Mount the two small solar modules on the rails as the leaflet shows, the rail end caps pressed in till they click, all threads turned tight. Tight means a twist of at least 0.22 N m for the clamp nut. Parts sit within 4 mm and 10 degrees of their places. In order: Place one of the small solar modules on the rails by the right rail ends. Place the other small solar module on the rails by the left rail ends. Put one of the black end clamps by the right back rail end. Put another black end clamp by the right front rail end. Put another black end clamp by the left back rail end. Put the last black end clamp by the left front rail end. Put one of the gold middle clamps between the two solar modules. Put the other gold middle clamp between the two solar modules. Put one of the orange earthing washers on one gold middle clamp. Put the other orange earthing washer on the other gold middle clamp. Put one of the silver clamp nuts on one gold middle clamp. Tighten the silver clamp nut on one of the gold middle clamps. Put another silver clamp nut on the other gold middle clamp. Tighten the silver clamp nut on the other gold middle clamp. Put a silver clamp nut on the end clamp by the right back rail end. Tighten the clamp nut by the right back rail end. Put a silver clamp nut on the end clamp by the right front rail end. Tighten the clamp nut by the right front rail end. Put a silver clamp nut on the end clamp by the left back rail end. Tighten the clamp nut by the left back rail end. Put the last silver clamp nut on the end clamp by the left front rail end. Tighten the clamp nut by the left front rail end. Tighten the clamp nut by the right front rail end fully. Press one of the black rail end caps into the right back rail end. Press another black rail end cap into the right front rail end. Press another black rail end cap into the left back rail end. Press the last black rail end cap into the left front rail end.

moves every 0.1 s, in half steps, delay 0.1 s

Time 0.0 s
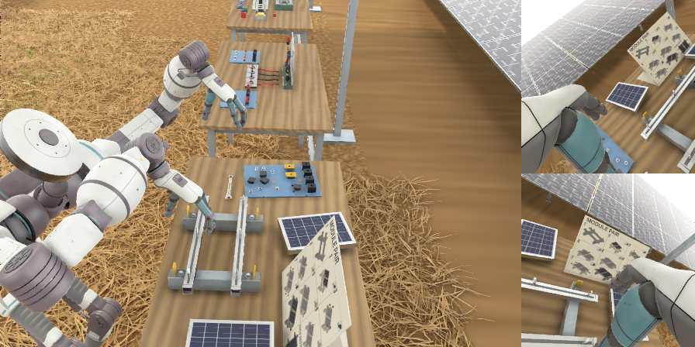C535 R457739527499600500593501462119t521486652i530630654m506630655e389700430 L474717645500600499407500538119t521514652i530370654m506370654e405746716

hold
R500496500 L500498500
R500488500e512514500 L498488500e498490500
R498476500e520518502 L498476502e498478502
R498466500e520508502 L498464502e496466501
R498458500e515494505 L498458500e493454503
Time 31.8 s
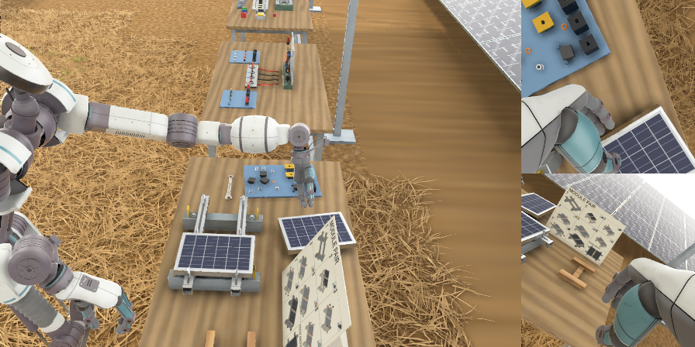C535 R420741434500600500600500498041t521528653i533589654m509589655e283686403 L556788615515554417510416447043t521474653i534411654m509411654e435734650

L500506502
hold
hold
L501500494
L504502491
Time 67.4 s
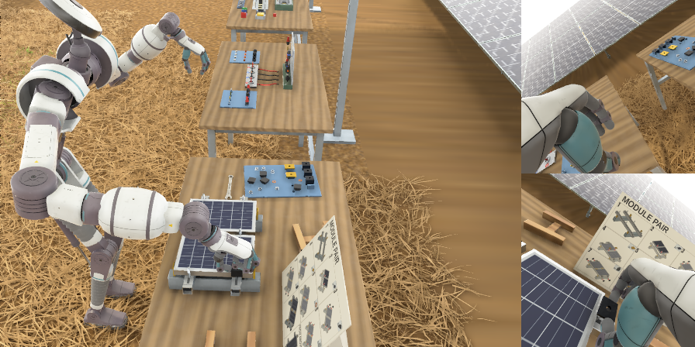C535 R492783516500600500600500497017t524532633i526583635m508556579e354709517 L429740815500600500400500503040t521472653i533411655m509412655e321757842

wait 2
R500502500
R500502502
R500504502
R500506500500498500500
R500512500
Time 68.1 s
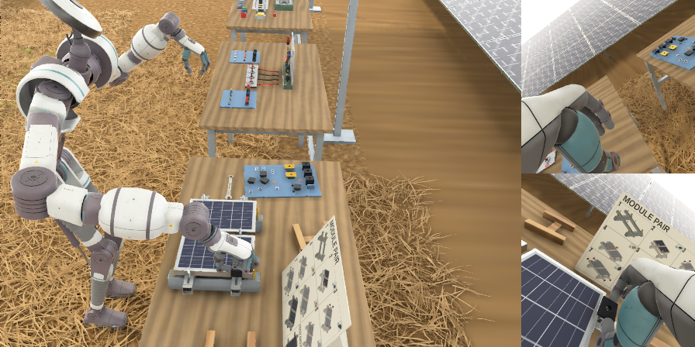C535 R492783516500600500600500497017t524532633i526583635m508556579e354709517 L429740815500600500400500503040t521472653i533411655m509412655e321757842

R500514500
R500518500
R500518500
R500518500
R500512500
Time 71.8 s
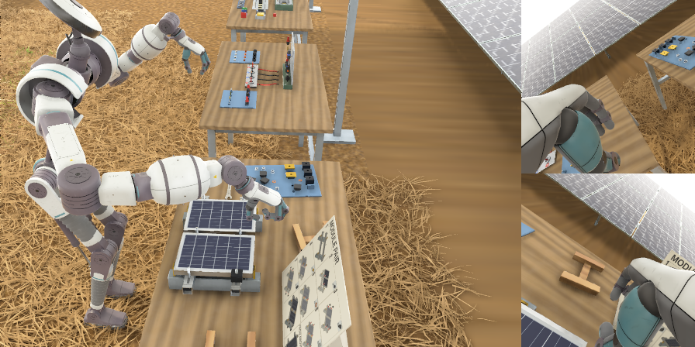C535 R517775573500600500600500501026t524526633i525590635m508554593e386715531 L429740815500600500400500503040t521472653i533411655m509412655e321757842

R545516602
R544518604500498500500e566514551
R544518604e566512553
R547516602500498498500e563514556
R545520602e564518562
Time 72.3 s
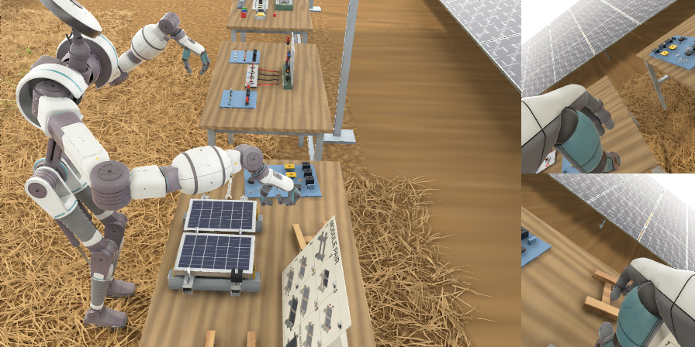C535 R529779600499600500600501503026t524526633i525590635m508554593e404719544 L429740815500600500400500503040t521472653i533411655m509412655e321757842

R547514602500498498500e563514566
R544518604e563514570
R545518602498498500500
R545516602
R545518602500498498500
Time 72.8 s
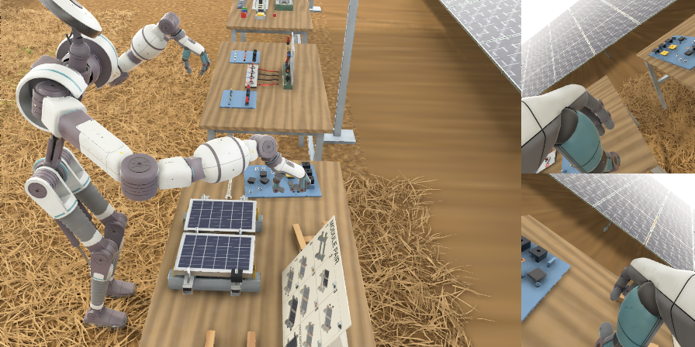C535 R541783626499600500600501504026t524526633i525590635m508554593e420723564 L429740815500600500400500503040t521472653i533411655m509412655e321757842

R544520604500498498500e552510585
R545516602e551504588
R547514602e548504594
R545520602500498500500e545508600
R544518604e540506605
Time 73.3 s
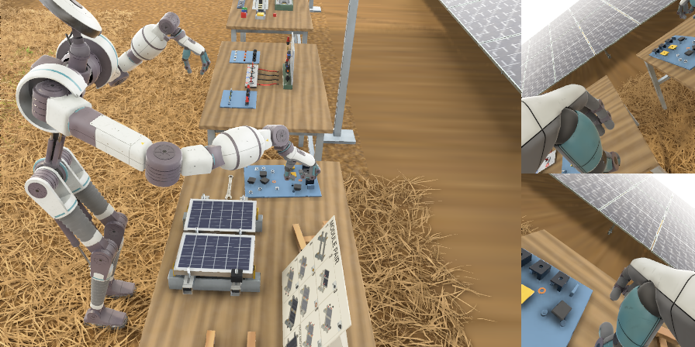C535 R553788653499600500600501505026t524526633i525590635m508554593e434725588 L429740815500600500400500503040t521472653i533411655m509412655e321757842

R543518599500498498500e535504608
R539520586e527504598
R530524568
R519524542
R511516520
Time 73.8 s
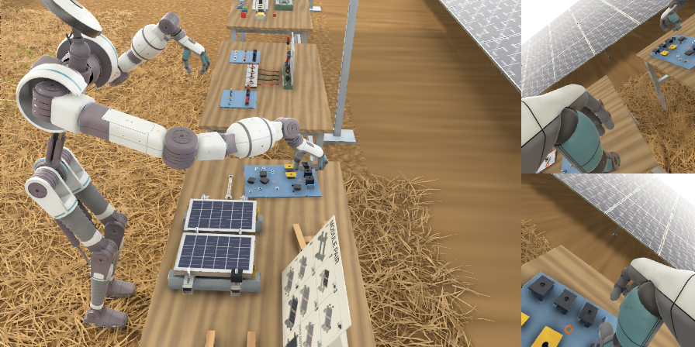C535 R563794676499600500600501507026t524526633i525590635m508554593e440727612 L429740815500600500400500503040t521472653i533411655m509412655e321757842

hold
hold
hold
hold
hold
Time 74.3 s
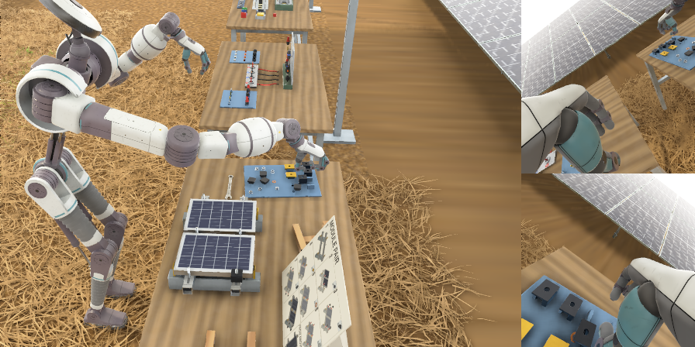C535 R564795677500600500600500507026t524526633i525590635m508554593e440727613 L429740815500600500400500503040t521472653i533411655m509412655e321757842

hold
R494506501
R486512499
R476522500
R469526501
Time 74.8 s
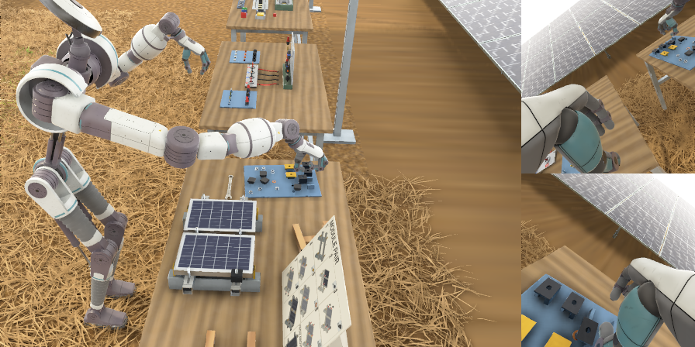C535 R562797677500600500600500507026t524526633i525590635m508554593e440729610 L429740815500600500400500503040t521472653i533411655m509412655e321757842

R474528499
R484524499
R492522501
R496524499
R500524500
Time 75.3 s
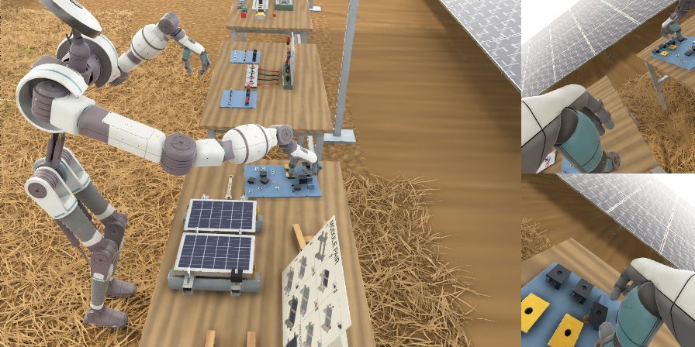C535 R557803677500600500600500507026t524526633i525590635m508554593e438733607 L429740815500600500400500503040t521472653i533411655m509412655e321757842

R502522500
R502516500
R500512500
hold
hold
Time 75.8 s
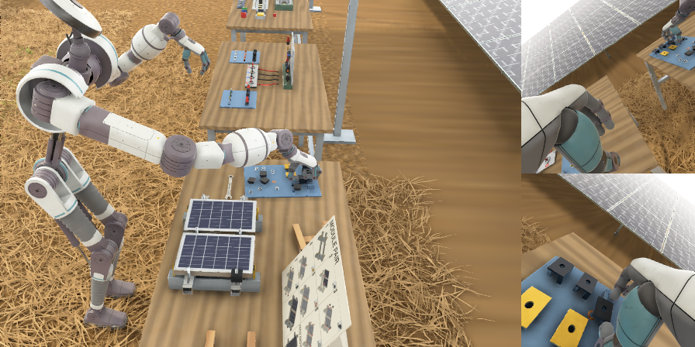C535 R557808677500600500600500507026t524526633i525590635m508554593e437735608 L429740815500600500400500503040t521472653i533411655m509412655e321757842

R500500500
Rt500504500i500497500
Rt500505500i500495500
hold
Rt500503500i501496501
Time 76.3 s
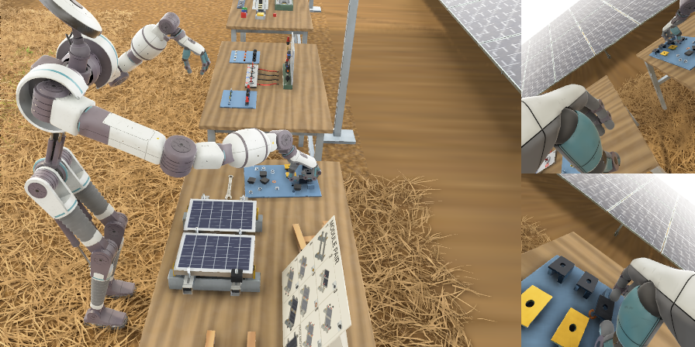C535 R557808677500600500600500507020t524530633i525586635m508554593e437735608 L429740815500600500400500503040t521472653i533411655m509412655e321757842

Ri501496501
Rt500497500i500499500
Rt500500499i500498498m500500499
Rt500504498i500495497m500500496
Rt500508497i501493497
Rt500506498m500500496
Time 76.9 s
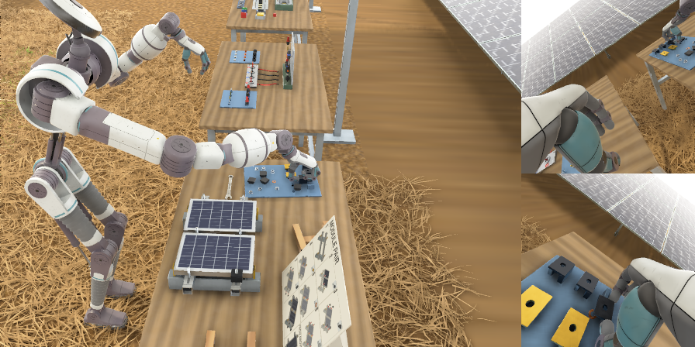C535 R557808677500600500600500507018t524531633i526583634m508554590e437735608 L429740815500600500400500503040t521472653i533411655m509412655e321757842

Rt500507498i501492498m500500496
Rm500500496
Rm500500496
Rm500500496
hold
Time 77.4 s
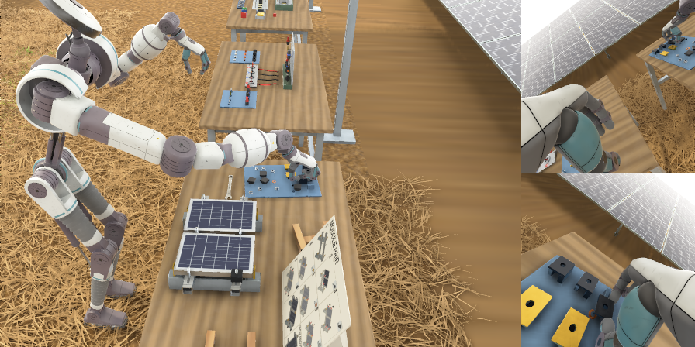C535 R557808677500600500600500507016t524532633i526583635m508554584e437735608 L429740815500600500400500503040t521472653i533411655m509412655e321757842

R500496500m500500496
R500490500e503488496
R500478500m500501498
R500466500
R495458493
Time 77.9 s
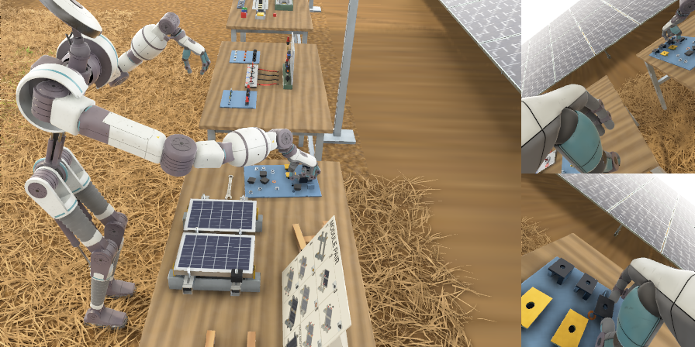C535 R557805677500600500600500507017t524532633i526583635m509555579e438732607 L430740815500600500400500503040t521472653i533411655m509412655e321757842

R489456482
R478458462500502500500
R464462441
R451464420500502500500e469482399
R443466408500502502500e463480392
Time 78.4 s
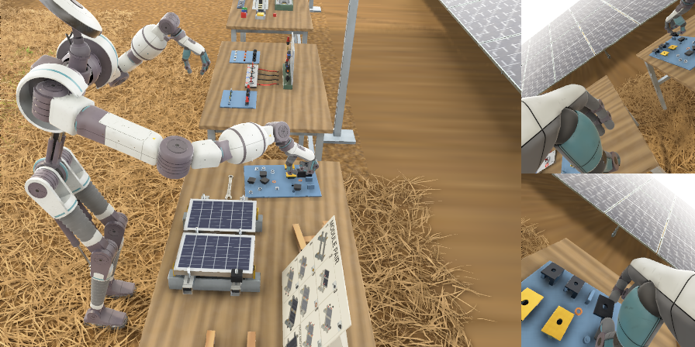C535 R552795670501600500600499506017t524532633i526583635m509555579e435730596 L430740815500600500400500503040t521472653i533411655m509412655e321757842

R440466406500502502500e456482393
R440466406500502502500e449486397
R442464406500504502500e446482403
R442466406e443480408
R440470406502502502500e441480412
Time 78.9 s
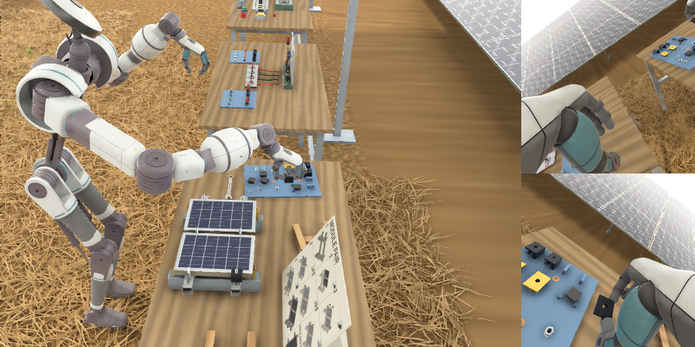C535 R536785644501600500600499503017t524532633i526583635m508555579e420724564 L429740815500600500400500503040t521472653i533411655m509412655e321758842

R442466404502502502500e436478415
R442466404e435476421
R442468406500504502500e432476425
R442468406e428476428
R440472406e425478432
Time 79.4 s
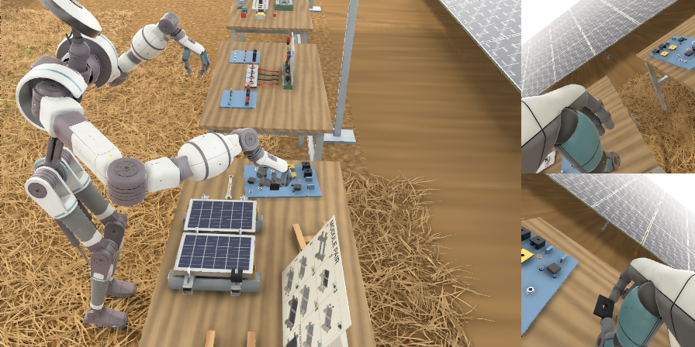C535 R522778622501600500600499501017t524532633i526583635m508555579e406720547 L429740815500600500400500503040t521472653i533411655m509412655e320757842

R440476404500502502500e420476435
R439488402500504502500e418480438
R440492402e415480442
R439500402502502502500e414482448
R440498404502502502500e411478451
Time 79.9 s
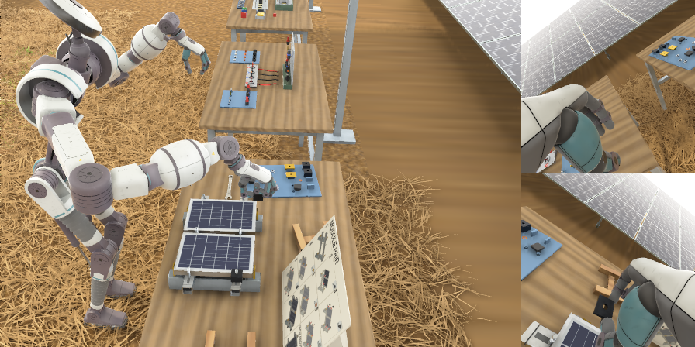C535 R506773597501600500600499498017t524532633i526583635m508555579e385714530 L429740815500600500400500503040t521472653i533411655m509412655e321758842

R439500402500504502500e410476457
R438502403e411476462
R440500402500502500500
R438502403500502500500
R440498404500504500500
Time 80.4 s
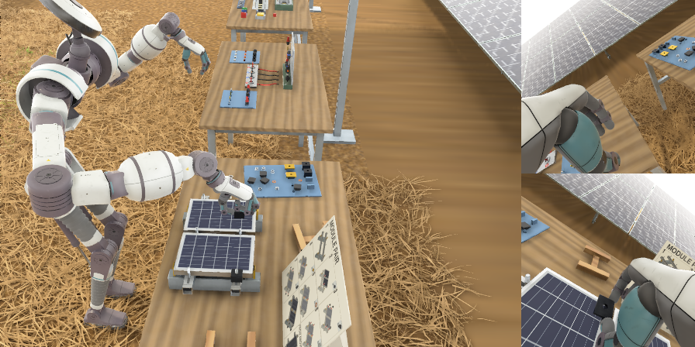C535 R488773569500600500600500496017t524532633i526583635m508555579e356707517 L429740815500600500400500503040t521472653i533411655m509412655e321758842

R439500402
R438502403500502502500
R438500403502504502500
R440500404
R440500402500502500500
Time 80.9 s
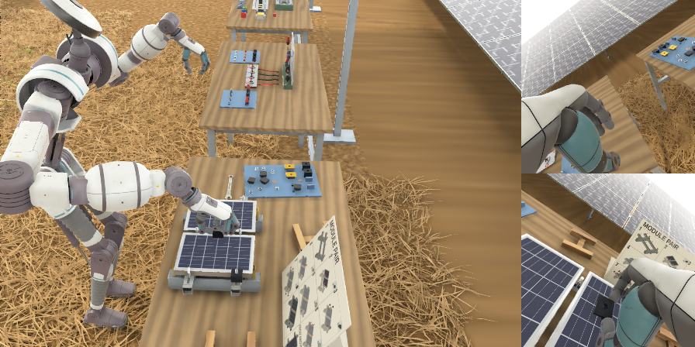C535 R472773544500600500600500493017t524532633i526583635m508555579e335700513 L429740815500600500400500503040t521472653i533411655m509412655e321758842

R439500402500502500500
R440502406500504500500
R445510413
R458522429
R472534454500502502500
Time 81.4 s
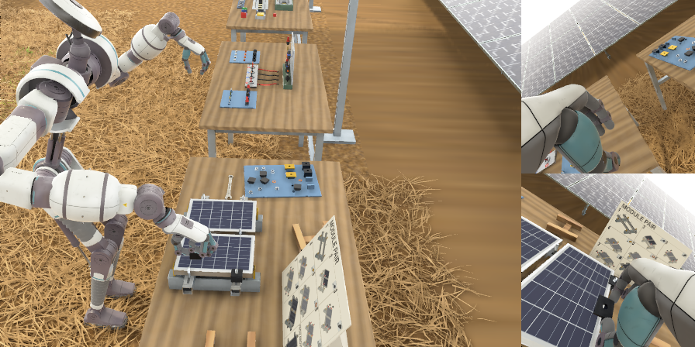C535 R457774519501600500600500491017t524532633i526583635m508555579e319693513 L429740815500600500400500503040t521472653i533411655m509412655e321758842

R484538475
R496530491
R500518498
hold
hold
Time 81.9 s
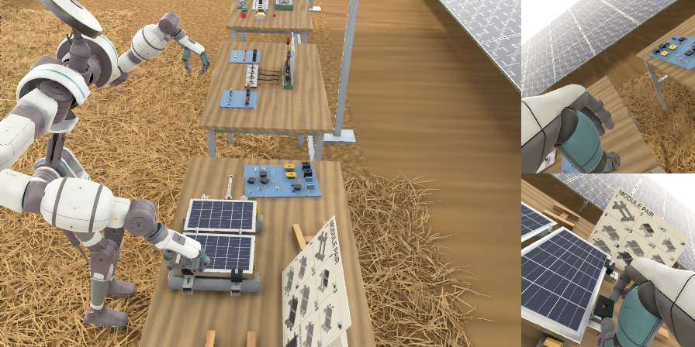C535 R454781515500600500600500490017t524532633i526583635m508555579e319693513 L430740815500600500400500503040t521472653i533411655m509412655e321757842

hold
Rt500506499i501491497
hold
R500502502502500498500
R500502502504498499500
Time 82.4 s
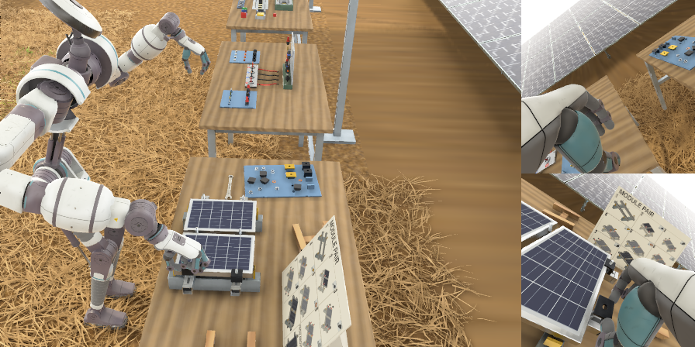C535 R454781515500600501600500490017t524532634i526583635m508555579e319693513 L429740815500600500400500503040t521472653i533411655m509412655e321757842

R500504502508498499500
R499506504513498498500
R499512504511498498500
R500514502506498499500
R500516502504500501500
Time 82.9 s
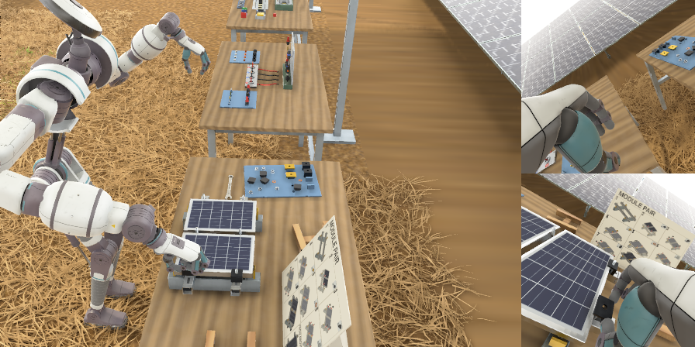C535 R454783516501600508600500492017t524532634i526583635m508555579e319693513 L429740815500600500400500503040t521472653i533411655m509412655e321757842

R500516500
R500518500
R500518500
R500514500
R500510500
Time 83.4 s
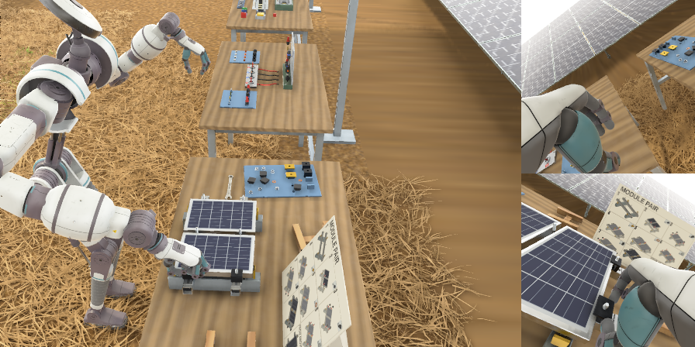C535 R454788516500600509600500492017t524532634i526583635m509555579e321694513 L429740815500600500400500503040t521472653i533411655m509412655e321757842

hold
hold
hold
Rt501503499i501496499
Rt500500499i500499500
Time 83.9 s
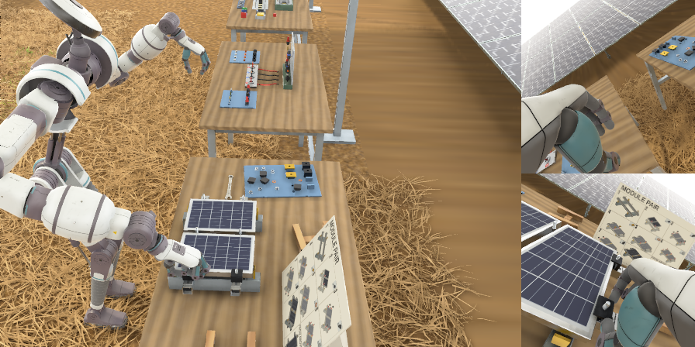C535 R454789516501600509600500492017t524532634i526583635m509555579e321694513 L429740815500600500400500503040t521472653i533411655m509412655e321757842

Rt500499500i500501500
hold
Rt500499500i500501499
Rt500498500
Rt499494501i499505500m500500501
Rt500494500i499507500m500499506
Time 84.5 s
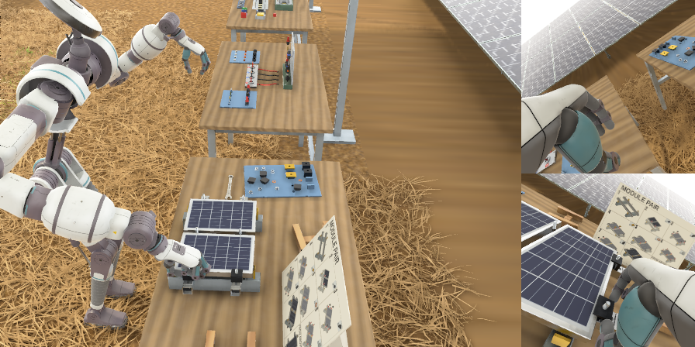C535 R454789516501600509600500492020t524530634i525585635m508555579e321694513 L429740815500600500400500503040t521472653i533411655m509412655e321757842

Rt500497499i500505500m500498509
Rt500500499i500501500m500499509
R500498500m500500507
R500496500t500501500m500501505
R500488500
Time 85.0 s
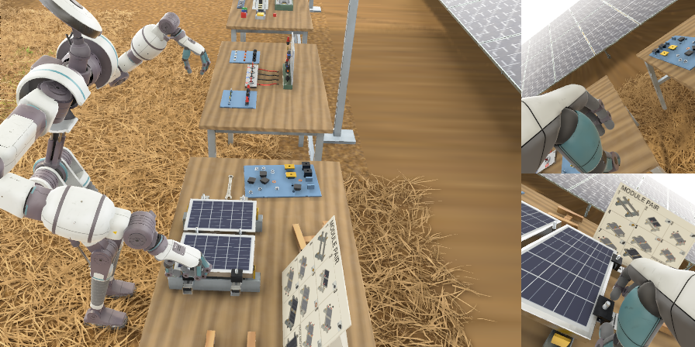C535 R454789516501600509600500492027t524525633i525591635m508554590e321694513 L429740815500600500400500503040t521472653i533411655m509412655e321757842

R500474500e488500500
R504462509502498500500e492500501
R515452521502496500500e498502500
R527454541506492501500
R544454563508488501500
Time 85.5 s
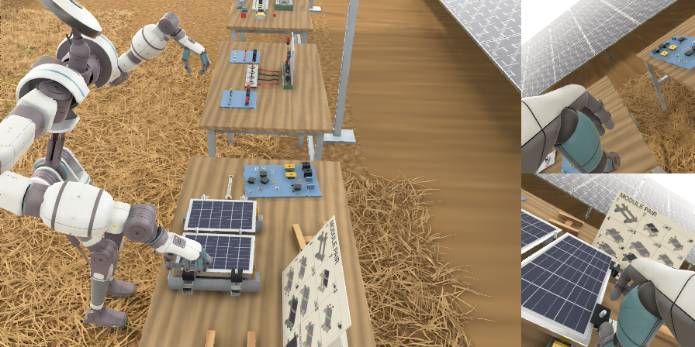C535 R455781518500600510600500493026t524526633i525590635m508554593e320694513 L429740815500600500400500503040t521472653i533411655m509412655e321757842

R555460579509486504500
R559462588509486504500
R561462590508490503500
R559464592506492503500
R558466594504492503500
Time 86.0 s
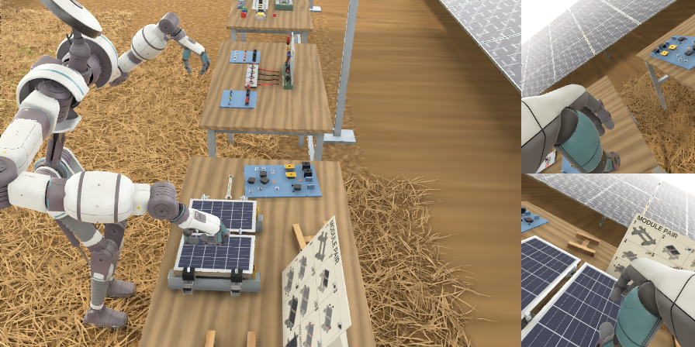C535 R470769540496598517600503504026t524526633i525590635m508554593e336700513 L430740815500600500400500503040t521472653i533411655m509412655e321757842

R560468594502494502500
R560472594500494500500e575512512
R560476596500496500500e578512516
R561476598500496500500e586516522
R561478598500496500500e589516526
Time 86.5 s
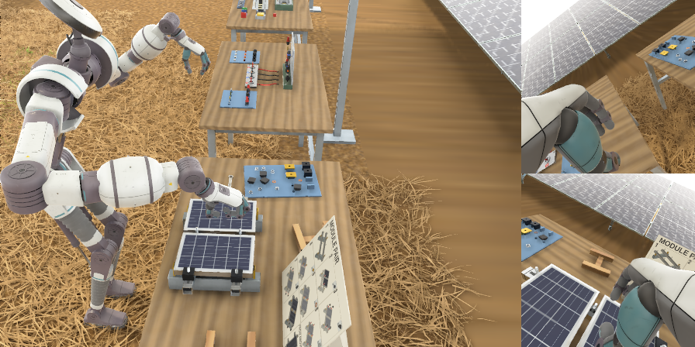C535 R486762565494598518599504510026t524526633i525590635m508554593e356704517 L429740815500600500400500503040t521472653i533411655m509412655e321757842

R560488596498496500500e586514528
R560486596e588512532
R560490598498498500500e587510536
R561490598496498499500
R561494598
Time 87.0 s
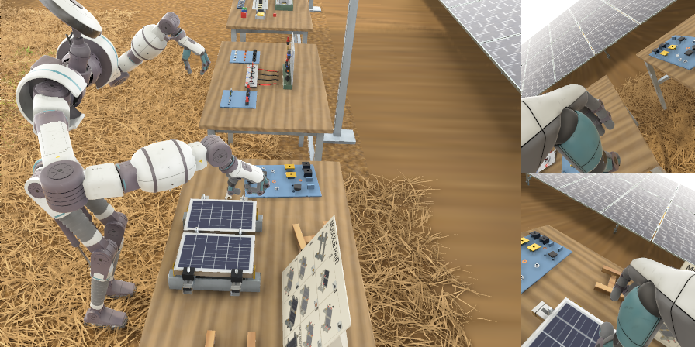C535 R501758590493598516599505512026t524526633i525590635m508554593e380707526 L429740815500600500400500503040t521472653i533411655m509412655e321757842

R560500598496500499500
R560502598496500497500
R559504600496500497500e583506560
R560508598496500497500e582502564
R560510598496500497500e581504569
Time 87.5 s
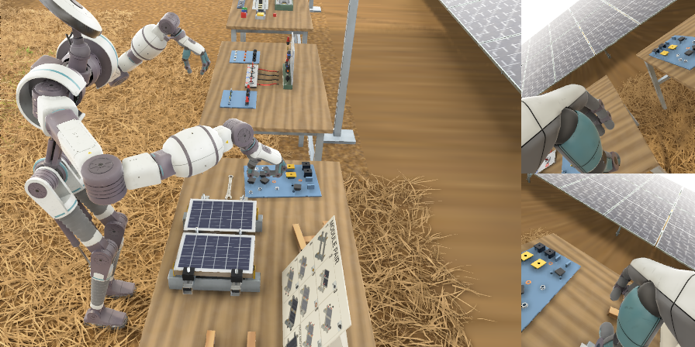C535 R517758616493599513599505513026t524526633i525590635m508554593e402710541 L429740815500600500400500503040t521472653i533411655m509412655e321757842

R560514598494500497500e578508573
R560516598494502497500e573508578
R558520598494502497500e571508582
R558520598e566508585
R558526598495502495500e563510589
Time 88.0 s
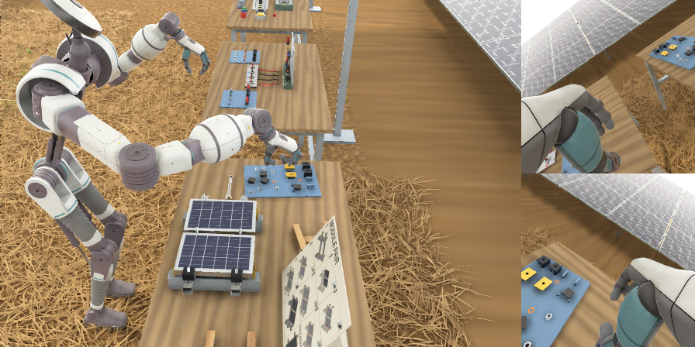C535 R533762642494599509599504512026t524526633i525590635m508554593e422712562 L430740815500600500400500503040t521472653i533411655m509412655e321757842

R558526596495502495500e560510594
R558528596495502495500e555510599
R558530596495502495500e551510603
R556536595495504495500e548510608
R556540593494504497500e543512613
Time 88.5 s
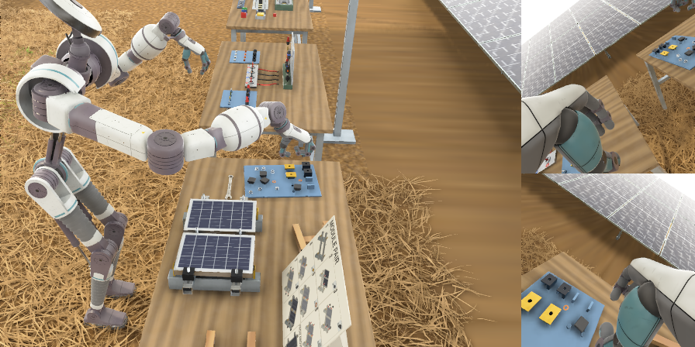C535 R548770667497600505599503510026t524526633i525590635m508554593e437714589 L429740815500600500400500503040t521472653i533411655m509412655e321757842

R555538591495502495500e536512618
R553542587495502495500e527514619
R544548573495502495500e519516607
R531558552e511524583
R519560528499502496500e503528553
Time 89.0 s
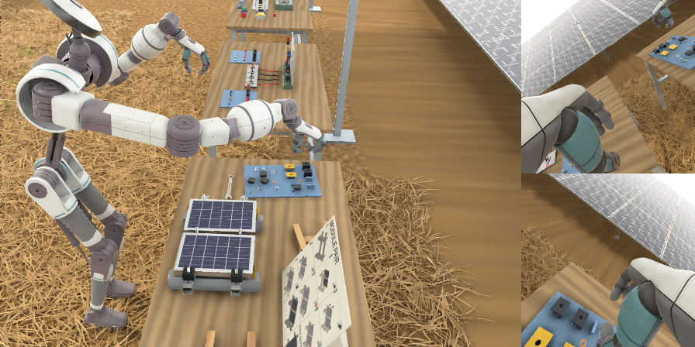C535 R560780687498600501600502508026t524526633i525590635m508554593e443717614 L429740815500600500400500502040t521472653i533411655m509412655e321757842

R509564508e497530528
R502558498
R501544494
R500526498
R500510500
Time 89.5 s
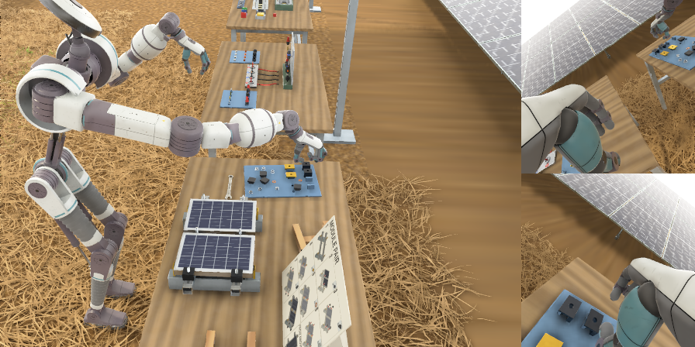C535 R563795691500600500600500507026t524526633i525590635m508554593e443724623 L429740815500600500400500503040t521472653i533411655m509412655e321757842

hold
hold
hold
R500510498
R500518500
